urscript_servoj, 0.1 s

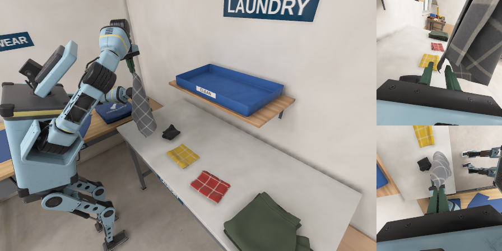R joints 153 15 -99 61 -55 109 137, 497 -109 530, 6 4 -100, -100 -4 -6, 2. L joints 81 21 -61 81 115 -46 -56, 550 -73 235, 2 -96 -27, -100 -3 0, 29. Torso joints 463. Base. Camera 138 -1071 860, 48 65 -59, 78 -62 -6
servoj([2.6651, 0.2686, -1.7257, 1.0593, -0.9591, 1.8962, 2.3840]) # right
rq_move(250) # right
servoj([1.4130, 0.3640, -1.0694, 1.4209, 2.0157, -0.8087, -0.9753]) # left
rq_move(187) # left
set_torso([0.463])
set_base([0.000, 0.000, 0.0000])

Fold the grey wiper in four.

servoj([2.6653, 0.2684, -1.7258, 1.0589, -0.9590, 1.8964, 2.3849]) # right
rq_move(249) # right
rq_move(254) # left
